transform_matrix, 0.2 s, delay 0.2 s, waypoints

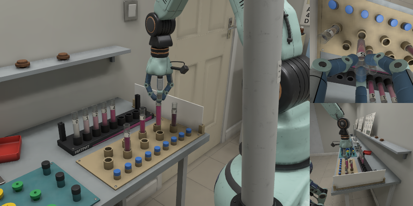R 392 -75 164, 0 0 -100, 25 97 0, 13, tips 0 -14 146, 12 7 146, -13 7 146. Base. Camera -225 615 546, 62 -67 -40, -73 -68 1
matrix: -0.967 0.254 -0.002 0.392 0.254 0.967 0.002 -0.075 0.002 0.002 -1.000 0.164; gripper: 0.013; thumb: 0.000 -0.014 0.146; index: 0.012 0.007 0.146; middle: -0.013 0.007 0.146
base: 0.000 0.000 0.000

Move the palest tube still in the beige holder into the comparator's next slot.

matrix: -0.967 0.253 0.009 0.464 0.253 0.967 0.004 -0.065 -0.007 0.006 -1.000 0.173; gripper: 0.000; thumb: 0.000 0.004 0.135; index: -0.010 -0.006 0.130; middle: 0.009 -0.005 0.131
base: 0.000 0.000 0.001
